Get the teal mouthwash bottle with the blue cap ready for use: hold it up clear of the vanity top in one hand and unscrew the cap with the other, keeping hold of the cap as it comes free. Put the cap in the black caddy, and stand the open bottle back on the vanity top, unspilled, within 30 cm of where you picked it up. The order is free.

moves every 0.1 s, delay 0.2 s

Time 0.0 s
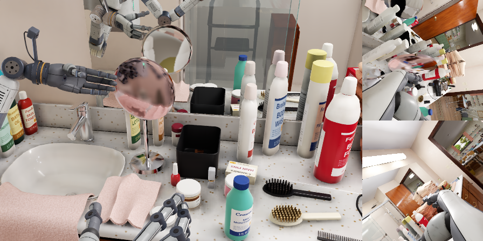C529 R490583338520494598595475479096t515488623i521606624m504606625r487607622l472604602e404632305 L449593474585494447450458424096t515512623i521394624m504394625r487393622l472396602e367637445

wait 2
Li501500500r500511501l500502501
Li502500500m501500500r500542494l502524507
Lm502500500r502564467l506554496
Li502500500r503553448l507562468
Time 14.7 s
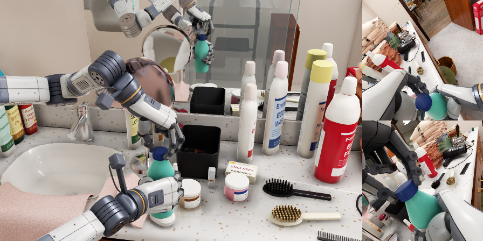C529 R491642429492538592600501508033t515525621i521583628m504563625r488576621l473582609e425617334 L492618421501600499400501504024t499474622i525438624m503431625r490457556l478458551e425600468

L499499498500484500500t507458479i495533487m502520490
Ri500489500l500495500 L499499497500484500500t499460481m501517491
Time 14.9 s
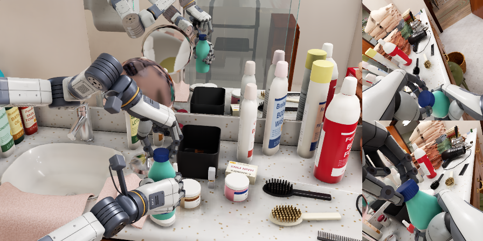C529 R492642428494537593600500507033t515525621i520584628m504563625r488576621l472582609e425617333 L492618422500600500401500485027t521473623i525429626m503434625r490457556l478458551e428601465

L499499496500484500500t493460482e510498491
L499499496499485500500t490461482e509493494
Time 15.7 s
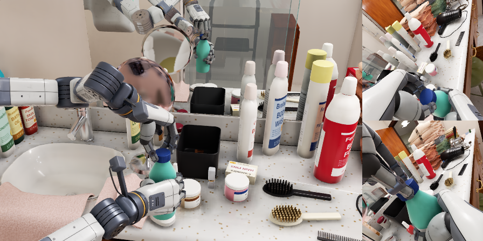C529 R492642428494536593600500506033t516525621i520583628m505563625r488576621l473581609e425618333 L491618421500600500420500440025t527472623i522428626m504436625r490457556l478458551e436596459

Rt503530491l500495500 L499499499500481500500e509468495
L499499499499479500500t497460481i500532488m503522489e510468491
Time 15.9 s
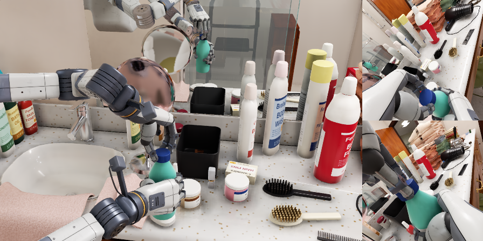C529 R492642428494537593600500506033t516525622i520583628m505563625r488576621l473581609e425618334 L491618421500600500427500431026t522472624i522428626m503435625r490457556l478458551e438590459

L499499499499475500500e509467486
L499499499500471500500e510466482
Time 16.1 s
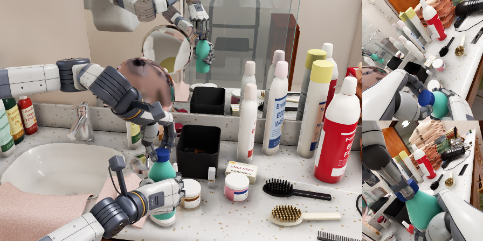C529 R492642429494537593600500506033t515525622i520583628m505563625r488576621l473582609e425618334 L491618421500600500437500422027t517473624i519428626m502433625r490457556l478458551e440583458

L499499498500466500500e510468477
L499499498499462500500i497529489m498523489e511472471
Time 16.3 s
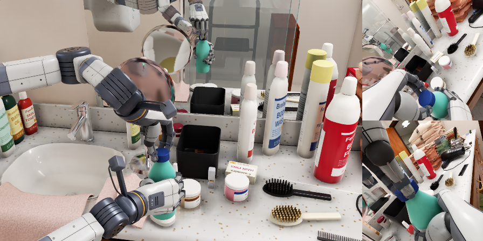C529 R492642429495537593600499506033t515525622i520583628m505563625r488576621l473582609e425618334 L491618421500600500453500412028t515473624i522429626m506432626r490457556l478458551e442576456

L498499498499463500500e509478472
Ri500492500l499493501 L498499497499470501500t508464485i497523492m497520491e507485476
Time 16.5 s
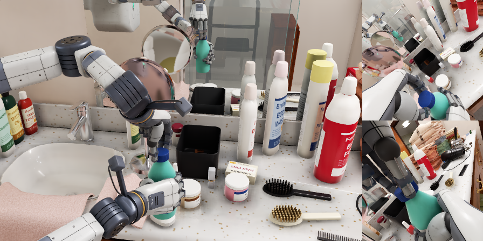C529 R492642429495537593600499506033t515525622i521583628m505563625r488576621l473582609e424618334 L491618421500600500476500403028t510474624i523431626m509432626r490457556l478458551e444569451

L498499497499481501500t505484496i497509498m498509497
Lt502501500i499498500m499500500e501493493
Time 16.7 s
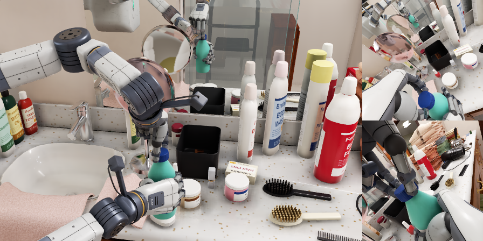C529 R492642429495537593600499506033t515525622i521583628m505563625r488576621l473582609e424618334 L491618421501600500504500400027t507473623i526432625m509431626r490457556l478458551e446564445

L498500498500499501500t501503500i499496500m501498500
L498500498t500504500i499495500m501496500
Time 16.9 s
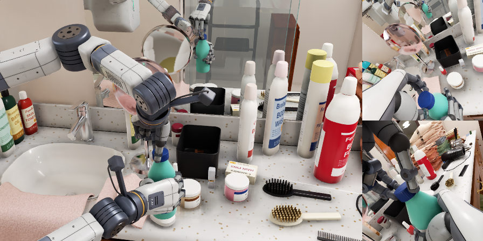C529 R492642429495537593600499506033t515525622i521582627m505563625r488576621l473582609e424618334 L491618421501600500521500402028t508474623i526432626m508431626r490457556l478458551e447561441

Lt502515500i499487499m500487499r500500503l501502502
Rt503530492i500493501r500501500l500495500 Lt504515501i499483499m498487500r500501504l501503503
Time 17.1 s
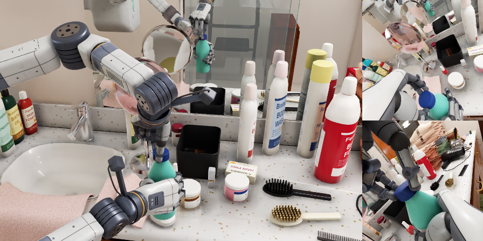C529 R492642429495537593600499506033t515525622i521582627m505563625r488576621l472582609e424618334 L491618421501600500522500402031t509476623i526429626m509430626r490457556l478458551e447561441

Lt505510500i498489499m498491499r500502507l500502505
Li499499500m498497500l500501504
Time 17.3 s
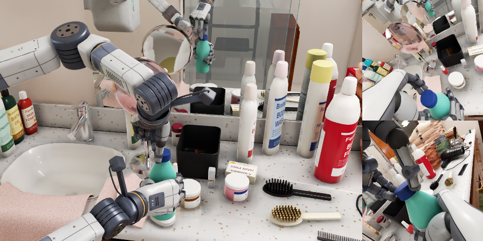C529 R492643429494537593600500506033t516525622i520583627m505563625r488576621l472581609e425618334 L491618421500600500522500402039t509480624i525425626m509426626r490458556l478459551e447561441

Rr500498500l501494500 Lt503500500r500500504
Lr500500502l501500502
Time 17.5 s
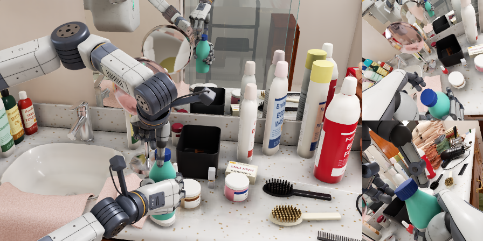C529 R492643429494537593600500506034t517525622i520585628m505563625r488576621l472581609e425618334 L491618421500600500521500402059t512489624i524413625m508417626r490459560l479461554e447561441

Lr500500502l501500502
Rt501530491i501489501r500502500l500496501
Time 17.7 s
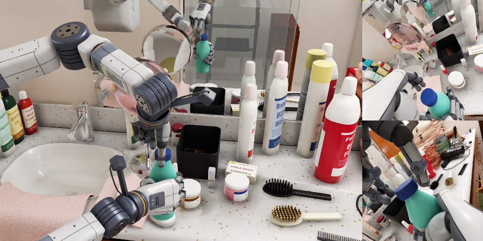C529 R492643429494537593600500506035t517525622i520586628m505563625r488576621l472581609e425618334 L491618421500600500521500402058t514489624i524416625m507417625r490459563l478461557e447561441

Lr500500502l500500502
hold
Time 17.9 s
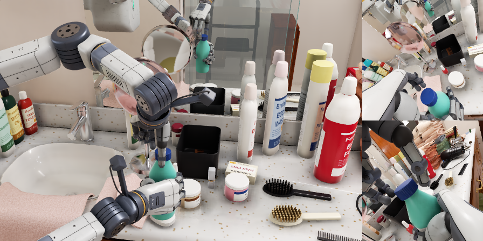C529 R492642429494537593600500506035t517525622i520586628m505563625r488575622l472580609e425618334 L491618421500600500521500402058t515490624i524417625m507417626r490459564l479461558e447561441

Ri500488500m500486494r500498500l501495500 L500500500500508500500
Rr500496499 L500500500500518500500
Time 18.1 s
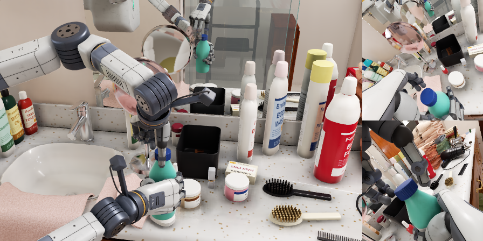C529 R492642429494537593600500506035t516525622i521587628m505563625r487576622l472581609e425618334 L491618421500600500521500402058t515490624i524417625m507417626r490459565l479461559e447561441

L500500500500530500500r500501500
Rr500502500l501494501 L500500500500540500500
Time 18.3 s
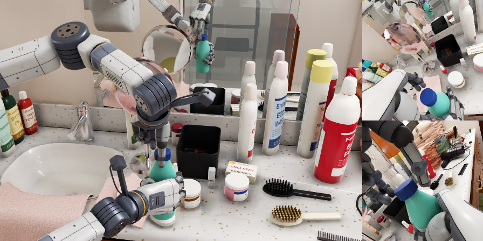C529 R492642429494537593600500506035t516525622i521587628m505563625r487577622l472581609e425618334 L491618421500600500516500401058t515490624i524417625m507417626r490459566l478461559e447561442

L500499500500544499500e483494530
Rr500501500 L500499500500546499500
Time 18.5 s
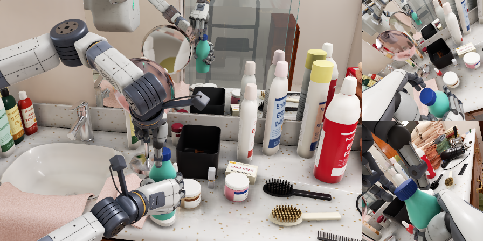C529 R492642429494537593600500506033t516525622i521584628m505563625r487575621l472581609e425618334 L491618421500600500495500400058t515490624i524417625m507417626r490459566l478461560e445560445

Rr500497500l501495500 L500500500501546500500
L500500500501546500500
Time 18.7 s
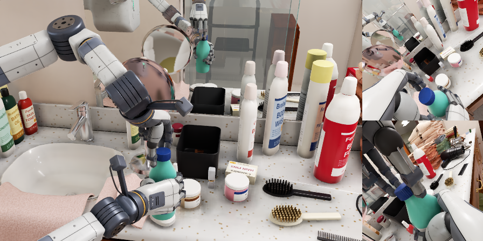C529 R492642429494537593600500506033t516525622i521584627m505563625r487576621l472581609e425618334 L491618421500600499462500407058t515490624i524417625m507417626r490460566l478461560e441559452

L499500500501546500500e473508533
Rr500503500l501494500 L499500500501546500500
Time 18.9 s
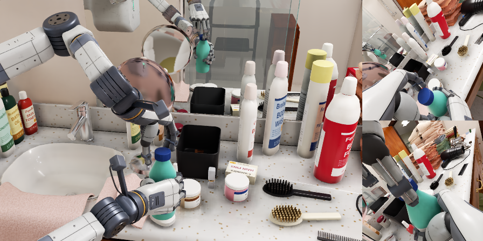C529 R492642429494537593600500506034t516525622i521584627m505563625r487576621l473581609e425618334 L491618421500600500433500426058t515490624i524417625m507417626r490460566l478461560e436559459

L500500500500547500500
L500500500500546500500
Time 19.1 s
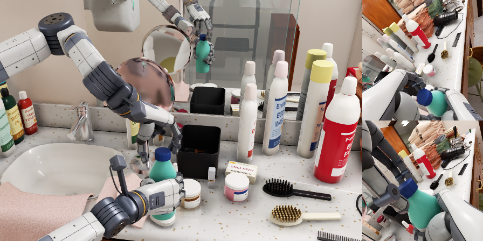C529 R492642429494537593600500506033t516525622i521584627m505563625r487575621l473581609e425617334 L491618421500600500412500453058t515490624i524417625m507417626r490460566l478461560e431561466

Rt501530491r500495499l501495501 L500500501500544499500
L499501501501541500500
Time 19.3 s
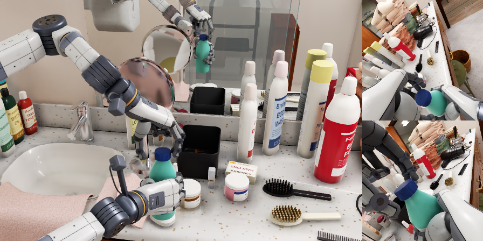C529 R492642429494537593600500506033t516525622i521584627m505563625r487577621l473581609e425617334 L491618420499600500401499486058t515490624i524417625m507417626r490460566l478461560e424564472

L500500501501540500500
Rr500502501 L501500500501539499500e500501500
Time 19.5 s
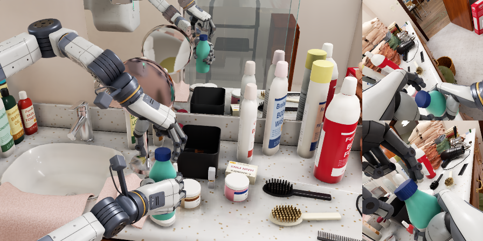C529 R492642429494537593600500506033t516525622i521584627m505563625r487577621l473581609e425617334 L491618420500600499402500519058t515490624i524417625m507417626r490460566l478461560e420567476

L500500500500539499500t500499500
L500499500500536499500t501490500i499505500m500505499r500500499l501500499
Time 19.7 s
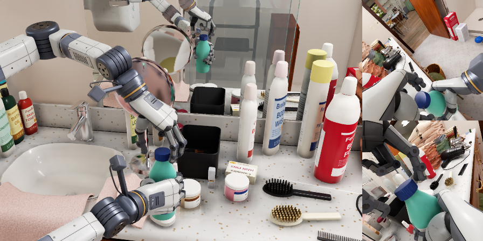C529 R492642429494537593600500506033t516525622i521584627m505563625r487575621l472581609e425617334 L491618421499600500411499546058t515490624i524417625m507417626r490460566l478461560e418569477

L499500500500531500500t500497500i500503500m500503500r500499500l501500500
Rr500499499l501495500 L499500499500520500500t501487499i499506500m500506499r500499499l501500499
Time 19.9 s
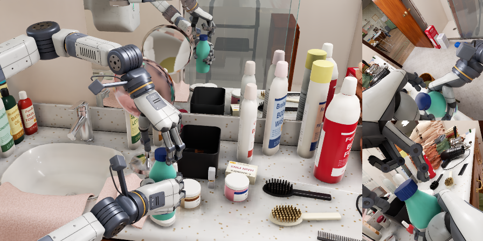C529 R492642429494537593600500506033t516525622i521584627m505563625r487576622l473581609e425618334 L491618421500600500429500570058t515489624i524417625m507417626r490460566l478461560e419569476

Lt500503500i501500500m500499500r500500501l500500501
Li500499500m500499500
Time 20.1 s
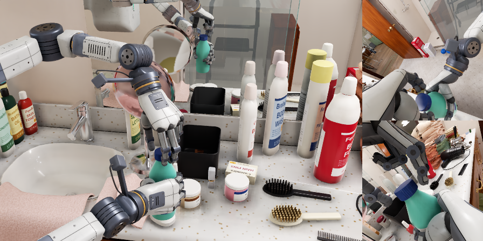C529 R492642429494537593600500506033t516525622i521584627m505563625r487577622l473581609e425618334 L491618421500600499447501585049t515484624i523420625m507420625r490460566l479461559e422569475

Rr500498500l501494500
L501500500t500502500i499500500m500501500
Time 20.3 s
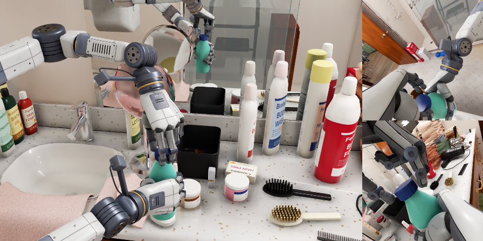C529 R492642429494537593600500506033t516525622i521584627m505563625r487576621l473581609e425618334 L491618420500600499453501588044t516480624i523422625m506422625r490459566l479461559e423569474

L504501503498500500500i500501500m500501500
Rt502530491r500501500 L506502505497500501500t500495500i500505500m500505500
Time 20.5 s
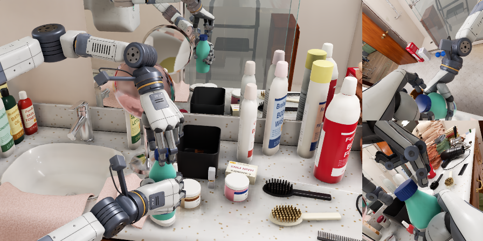C529 R492642429494537593600500506033t516525622i521584627m505563625r487576621l473581609e425618334 L491618420500600499453501588051t515486624i524420625m507420625r490460566l479461560e423569474

L506503505497500501500
L504502503497500501500t500495500i500505500m500505500
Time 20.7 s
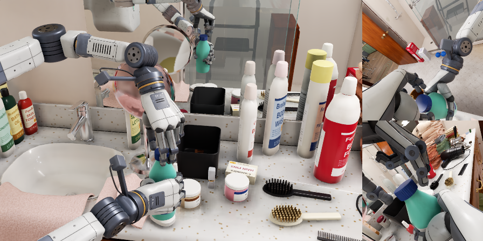C529 R492642429494537593600500506033t516525622i521584627m504563625r487575621l473581609e425618334 L492618421500600498453502588051t515486624i523420625m507420625r490460566l479461560e423570474

Rr500499500 Lt500496500i500505500m500505500
Lt500497500i500505500m500505500
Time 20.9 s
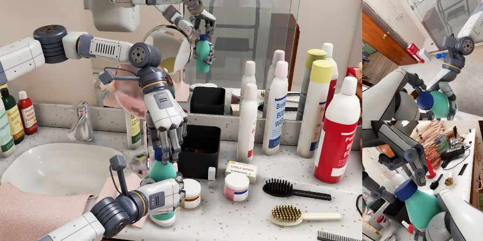C529 R492642429494537593600500506033t516525622i521584627m504563625r487576621l473581609e425618334 L493619422499600496453503588045t515483624i523424625m507424625r490460566l479461560e424570474

Lt499497500i500505500m500505500
L500500500500499500500t499497500i500505500m500505500
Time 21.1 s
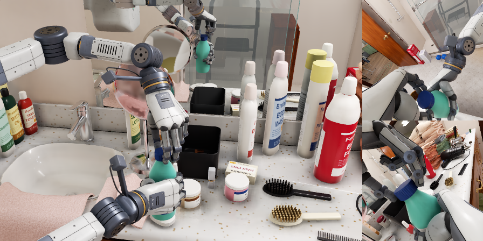C529 R492642429494537593600500506033t516525622i521584627m504563625r487576621l473581609e425618334 L493619422499600494453505588040t516481624i523426625m506426625r490460566l479461560e424570474

L500500500500492500500t500496500i500502500m500505500
L500500501500484501500t500499500m499500500
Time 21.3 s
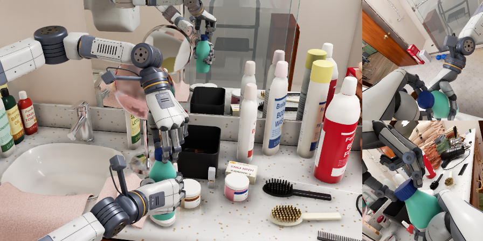C529 R492642429494537593600500506033t516525622i521584627m504563625r487575621l473581609e425618334 L493619422499600494453505588035t515479624i523429625m506429625r490460566l479461560e424570474

L499500501500475502500t501493499i500504499m500502499r500500499l500500499
L499500501501467502500t502486497i499508498m500506498r500500497l501500497e487492507
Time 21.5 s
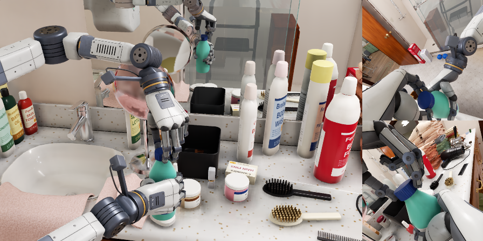C529 R492643429494537593600501506033t516525622i521584627m504563625r487575621l473581609e425618334 L493619422499600494445504584033t515479624i524430626m507431626r490460566l479461560e422570475

L499499500501464502500t502482496i499510498m500509497
L499499500500463502500t502486497i499508498m500507498r500500497l501499497
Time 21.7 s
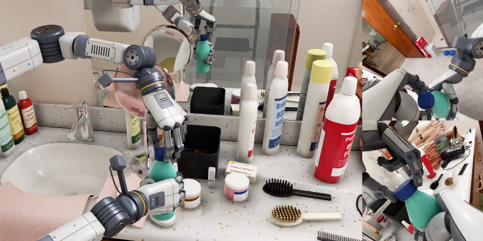C529 R492643429494537593600501506033t516525622i521584627m504563625r487575621l472581609e425617334 L493619422498600494434503575033t514478624i524430626m506431625r490460566l479461560e420570476

L500499500499461502500t502485497i499510498m500508498r500500497l501499497
L500499500500460502500t503484496m500509497r500500497
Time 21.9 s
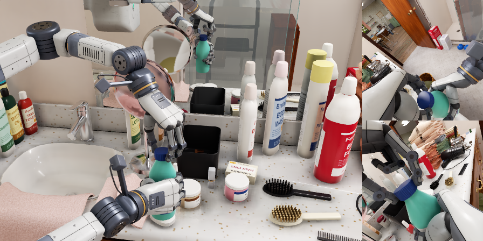C529 R492642429494537593600500506033t516525622i521584627m504563625r487575621l472581609e425618334 L493619423498600495417501555031t514477624i524431625m506432625r490460564l479461558e418568477

L499499500500459502500t503482496i498511498r500500497l500500498
L499499499500458502500r500500497l500500498
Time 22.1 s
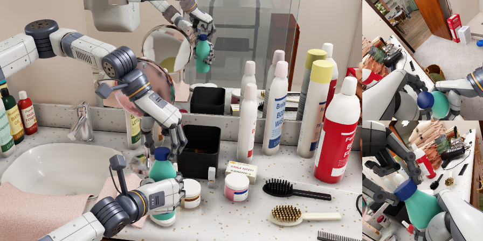C529 R492642429494537593600500506033t516525622i521584627m504563625r487575621l473581609e425618334 L493619423498600494404500529031t514477624i524431625m507432625r490460563l479461556e418567477

L499499499500457502500i498511497l500500498e523484479
L499499499500457503500r500499497l500499498
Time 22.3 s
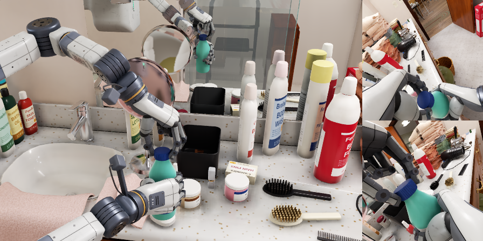C529 R492642429494537593600500506033t515525622i521584627m504563625r487575621l473581609e425618334 L493619423499600495400498499030t514476624i525431626m507432625r490460561l479460555e421565475

L499499499500457503500
L499500499500458502500
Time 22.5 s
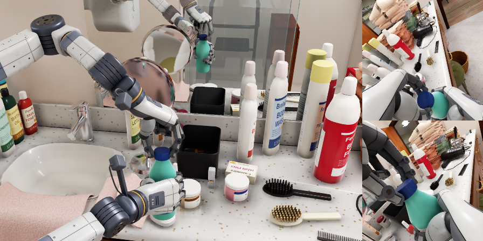C529 R492642429494537593600500506033t515525622i521584627m505563625r487575621l473581608e425618334 L492619423499600495405497468030t514476624i524431626m507432625r490460559l479460553e426562471

L499500499500458502500t504483496m499510497r500499499l500499499e523491468
L499499499500457502500
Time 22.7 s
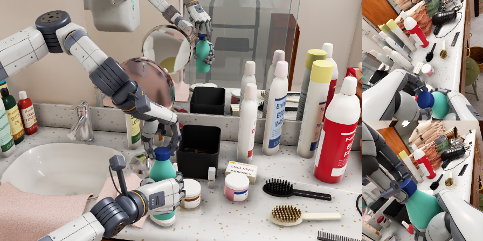C529 R492642429494537593600500506033t515525622i521584627m505563625r487576621l473581608e425618334 L492618422498600494421495439030t514476624i525431626m507432625r490459558l479460552e432560465

L499499499500457503500
L499499499500458503500r499499499
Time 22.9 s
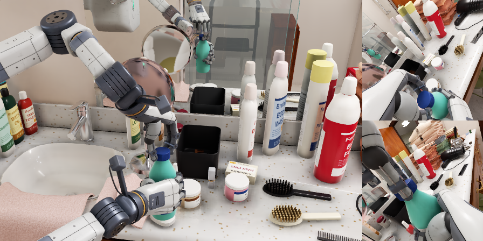C529 R492642429494537593600500506033t515525622i521584627m505563625r487576621l473582608e425618334 L492619422499600494443494418030t515476624i525431626m507432625r490459557l478459552e437558458

L500499499501462502500e514501472
L500500499501468502500e510497475
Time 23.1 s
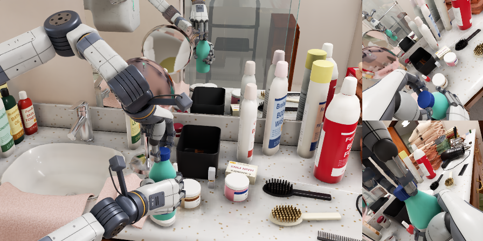C529 R492642429494537593600500506033t515525622i521584627m505563625r487576621l473581608e425618334 L492618422498600494473494404030t516477624i525431626m506432625r490459557l478459551e441558451

L500499499500479501500
L500497500500491500500t500482495i498511497m500508497r500499499
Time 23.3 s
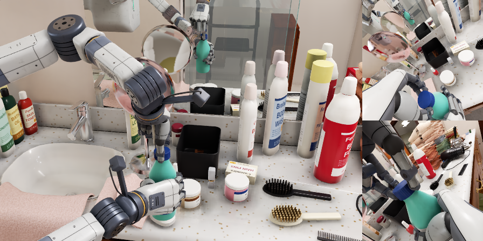C529 R492643428494537593600500506033t515525622i521584627m505563625r487576621l473581608e425618334 L492618422498600494502494400030t517477624i524431626m506433625r490458556l478459551e444558445

L500495501
L500492501
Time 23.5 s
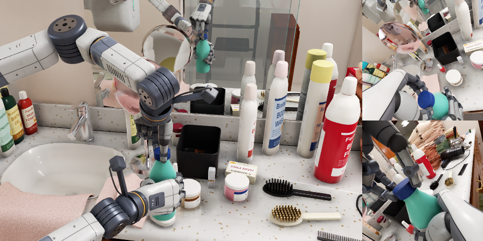C529 R492642428494537593600500506033t515525622i521584627m505563625r487576621l473581608e425617334 L492618422498600494520495402030t517477624i524431626m506433625r490458556l478459551e446558442

L500494500
L500497500
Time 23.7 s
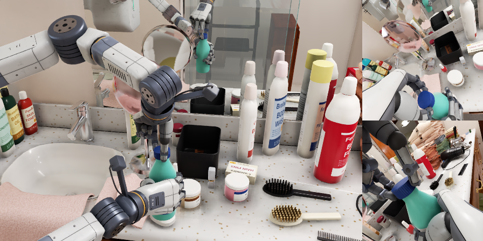C529 R492642429494537593600500506033t515525622i521584627m505563625r487576621l473581609e425617334 L492617422499600495522495403030t517477624i524431626m506433625r490457556l478459551e446557441

hold
Rt504530491i499491500l501494501
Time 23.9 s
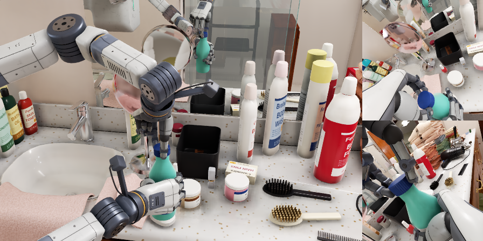C529 R492642429494537593600500506033t515525622i521584627m505563625r487576621l473581609e425617334 L492616422499600494521495402030t516477624i524431626m506433625r490457556l478459551e446557441

hold
L500499500e499497499
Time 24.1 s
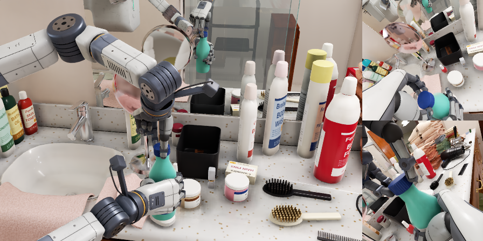C529 R492643429494537593600500506033t515525622i521584627m504563625r487576621l473581609e425617334 L492615422499600494521495402030t516477624i524432625m506433625r490457556l478459551e446557441

Rt502530491i500492501r500501500 L500498500e499497499
L500494501e498496500
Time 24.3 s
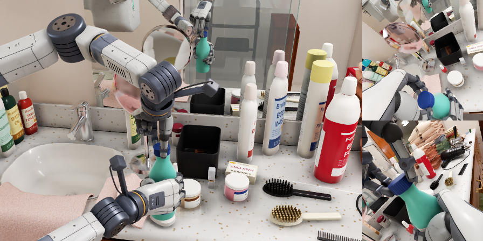C529 R492642429494537593600500506033t517525622i520583627m505563625r487575621l472581609e425617334 L492615422499600494521495402030t516477624i524432625m506433625r490457556l478459551e446556441

L501490504500501500500
Rr500499500l501495500 L504488510501503499500t500482495
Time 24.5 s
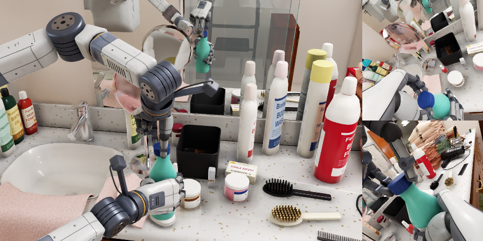C529 R492642429494537593600500506033t517525622i520584627m504563625r487575621l472581609e425618334 L492615422499600495521495402030t516477624i524432625m506433625r490457556l478459551e446556441

Rm500487494r500498500 L507487519503504499500
L511487529504507499500
